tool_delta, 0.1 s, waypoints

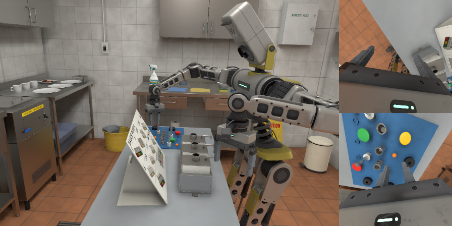R -82 493 1435, -1 100 0, -91 -1 -42, 34. L 211 375 696, -1 100 0, -67 0 74, 110. Base. Camera 607, 1 29 96, 100 -2 0

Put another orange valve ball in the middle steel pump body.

R500500504 L500500500500500501500 B501500500
